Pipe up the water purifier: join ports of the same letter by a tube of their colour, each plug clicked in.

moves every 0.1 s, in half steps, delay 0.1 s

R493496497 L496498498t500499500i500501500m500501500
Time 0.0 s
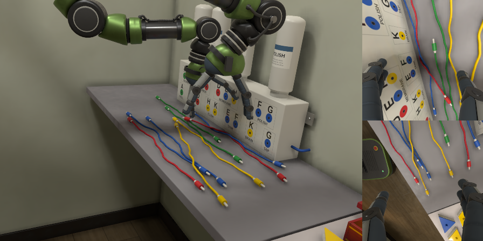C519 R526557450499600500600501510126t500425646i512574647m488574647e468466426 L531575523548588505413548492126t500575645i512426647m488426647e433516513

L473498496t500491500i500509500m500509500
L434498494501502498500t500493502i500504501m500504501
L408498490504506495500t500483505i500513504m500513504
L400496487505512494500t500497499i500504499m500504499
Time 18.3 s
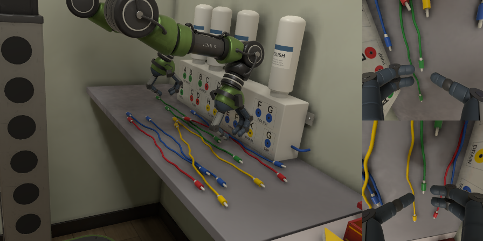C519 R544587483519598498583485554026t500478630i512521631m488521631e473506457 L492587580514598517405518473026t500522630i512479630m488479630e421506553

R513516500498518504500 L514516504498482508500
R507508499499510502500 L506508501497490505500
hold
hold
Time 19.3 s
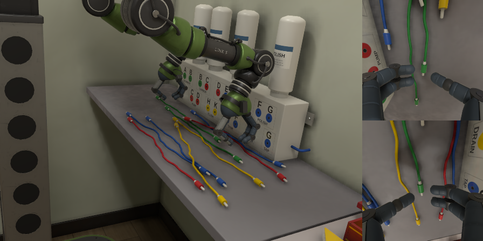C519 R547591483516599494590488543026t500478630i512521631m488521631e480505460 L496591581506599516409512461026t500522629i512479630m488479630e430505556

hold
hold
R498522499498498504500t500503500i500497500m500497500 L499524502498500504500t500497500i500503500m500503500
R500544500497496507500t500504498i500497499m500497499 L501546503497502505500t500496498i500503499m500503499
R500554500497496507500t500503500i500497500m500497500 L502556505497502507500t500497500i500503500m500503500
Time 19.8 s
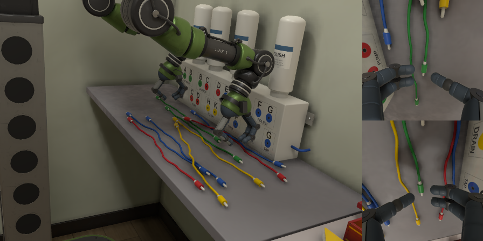C519 R547592483516599494590489543025t500478630i512521631m488521631e480505460 L496592581505599516409511461025t500522629i512479630m488479630e431504556

R500552500497498505500t500505498i500497499m500497499 L501550503t500495498i500504499m500504499
R500542500t500500501i500500501m500500501 L499540502t500501501i500500501m500500501
R498532499 L496530498t500501501i500500501m500500501
R496520498t500498501 L496522498
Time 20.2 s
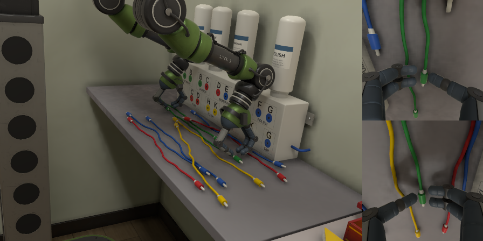C519 R547601483512599492589493544018t500483629i512517630m488517630e487504463 L496601582502599514408508462017t500517628i512483630m488483630e438502558

R496512498 L498514499
R498508499
Rt500498501
L500506500
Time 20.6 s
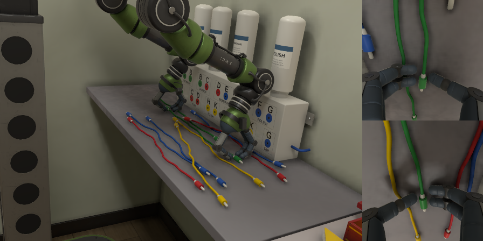C519 R547603483512599492589493544018t500483628i512518631m488518631e489503464 L496603582502599514408508462019t500518628i512482631m488482631e441501559

hold
Rt500497503 Lt500503503
Rt500496503
Rt500496504i500500499
Lt500504504
Rt500502503i500495500m500494500 L499506502t500498502i500505500m500505500
Rt500503501 Lt500497502
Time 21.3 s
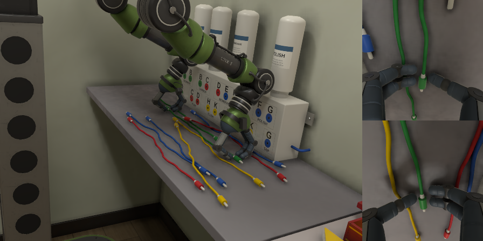C519 R547603483512599492589493544019t500482628i512518630m488518631e489503464 L496603582502599514408507462018t500518628i512482631m488482631e441501559

Rt500504501 Li500505500m500505500
Rt500504501i500495500m500494499 Lt500497502i500505500m500505500
Ri500495500m500494500 Lt500497502i500505500m500505500
Rt500498502i500495500m500499500 Lt500502502i500505500m500500499
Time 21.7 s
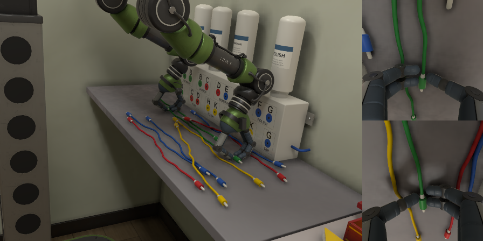C519 R547603483512599492589493544010t500486628i512513631m488513631e489503464 L495603582502599514408507462010t500514628i512487631m488487631e441501559

Ri500495500m500500499 Lt500503501i500505500m500500499
Rt500497501i500495500 Li500505500
Ri500495500 Li500505500
Ri500495500 Li500505500
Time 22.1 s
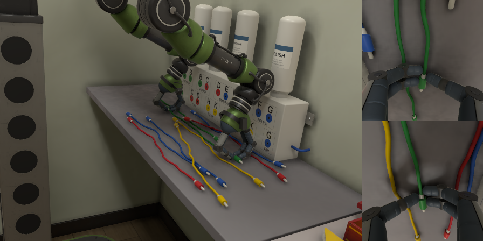C519 R547603483512599492589493544008t500486628i512508631m488512631e489503464 L496603582502599514408507462008t500514628i512492631m488487631e441501559

Ri500495500 Lt500502502i500505500
Ri500495500 Li500505500
Rt500500501i500499499m500498499 Lt500500501i500501499m500502499
Rt500506498i500496497m500494497 Lt500494498i500504497m500506497
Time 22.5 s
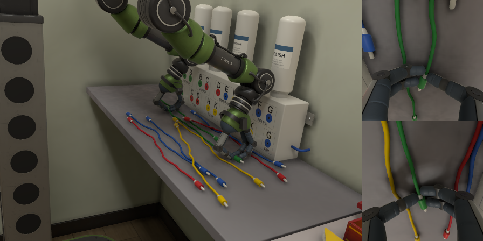C519 R548603484512599493589493544007t500485628i512504631m488512631e489503464 L496603582502599514408508462006t500515628i512496630m488487631e441501559

Rt500510494i500492494m500491495 Lt500489495i500508495m500510495
Rt500511493i500491494m500490494 Lt500489493i500509494m500510494
Rm500490495 Lt500490494m500510495
Rt500510495 Li500509495
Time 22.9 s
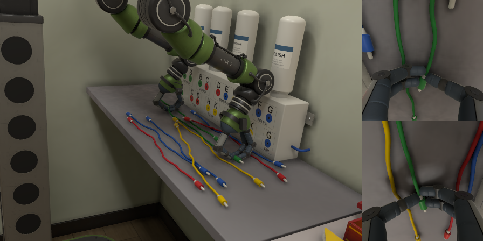C519 R547604483512599493589493544003t500487626i512503629m488511630e489503464 L496604582502599514408508462003t500513627i512497629m488489630e441502559

hold
hold
hold
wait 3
R498490499 L498490499
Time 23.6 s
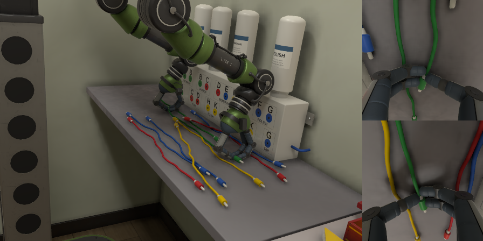C519 R547604483512599492589493544003t500487626i512503629m488511630e489503464 L496604582502599514408508462003t500513626i512497629m488489630e441502559

R497472501 L499472497
R497458501t500508496i500492496m500492496 L499458497t500492496i500508496m500508496
R496456500t500505498i500495498m500495497 L497458497t500494497i500506497m500507497
R496468500t500503499i500496498m500496498 L497468497
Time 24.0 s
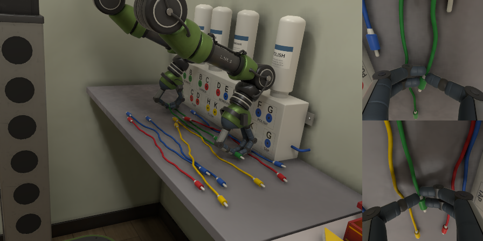C519 R547600484512599492589493544003t500487627i512503630m488511630e487504463 L496600582502599514408508462003t500513627i512497630m488489630e438502558

R497482501i500496498
L498492499t500493497
hold
hold
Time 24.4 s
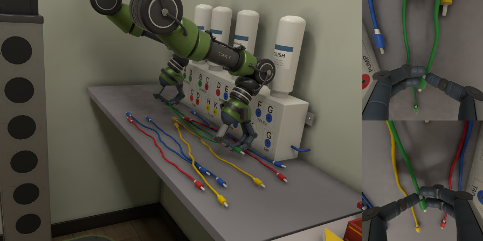C519 R547597484512599492589493544004t500486628i512503630m488511630e485504463 L496597582502599514408508462003t500513627i512497630m488489630e436503558

hold
R496498498
hold
hold
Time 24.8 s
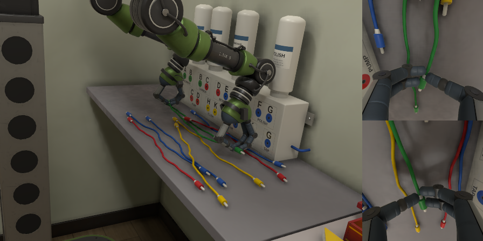C519 R547597484512599492589493544004t500486628i512503630m488511630e485504463 L496597582502599514408508462003t500513628i512497630m488489631e436503557

hold
hold
R469482525503500495500 L466482522502498496500
R437466550505498489500 L433466546503494495500
R408462570506498487500 L404462566503492493500
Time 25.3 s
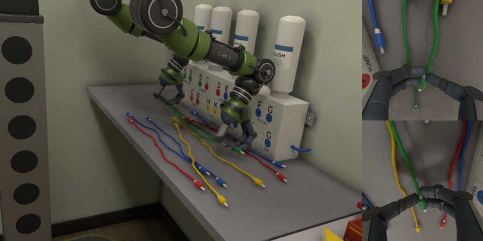C519 R546596485513599493589492544004t500486628i512503630m488511630e483505462 L495596582503599514408508461003t500513628i512497630m488489631e435504557

R395468579505498489500t500505497i500495497m500494497 L391468573503492495500t500492496i500507496m500508496
R391480584t500507497i500494497m500493497 L387482578501492498500t500491495i500508495m500509495
R392490587503500497500t500508496i500493496m500492496 L389492579502492501500t500490494i500509495m500510495
R394498587502500501500t500509495i500492495m500491496 L391498579501490503500t500489493i500509494m500510494
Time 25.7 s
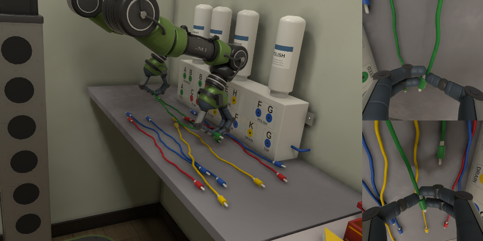C519 R530591497519598495588485545004t500486628i512503630m488511630e470507458 L478591594506599515410512458003t500513627i512497630m488489631e419506554

R394500587500498504500t500511494i500491495m500490495 L390498581500490504500
R391500588498498510500t500511493i500491494m500490494 L388498580499490506500i500509494m500510494
R388500589497498512500 L385498581498490508500
R390500590496500514500t500511493m500490494 L385500581498492508500
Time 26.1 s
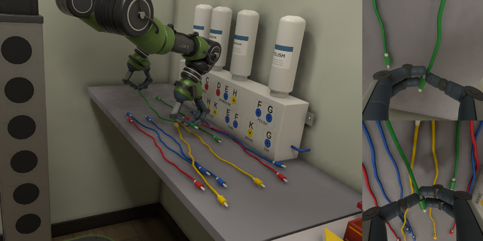C519 R513590511518598495588486546003t500487628i512503630m488510631e468507457 L460590607503599515413510453002t500513627i512498630m488489630e413507552

R393502589496500514500 L387502582498492510500t500489494
R394510586497500512500 L391510579498492508500
R400520582498500510500 L398520574497492505500
R414534571498500508500 L412534563498492504500
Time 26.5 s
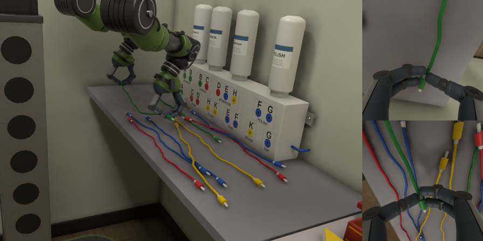C519 R494591526512599492588493546002t500487627i512503630m488510630e470506464 L441591621498599513415505448002t500513627i512498630m488489630e413507553

R430544556 L428544551
R452550537 L451548535501496503500
R470548521i500491494 L471546520
R485538509 L485536509
